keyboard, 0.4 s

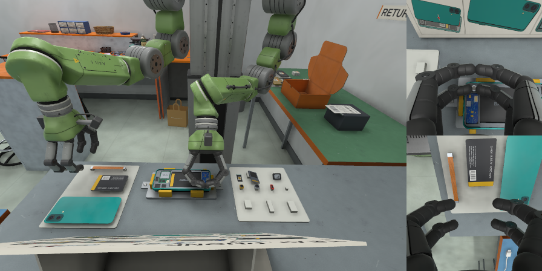R -320 357 387, 0 100 0, 0 0 -100, 52, tips 18 -34 133, 18 34 133, -18 34 133, -18 -34 133. L 16 392 332, 0 79 -62, -100 0 -1, 0, tips 18 8 130, 18 -6 130, -18 -10 131, -18 10 131. Base. Camera 440, 2 57 82, 100 -3 0

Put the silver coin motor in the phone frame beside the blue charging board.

L> f3
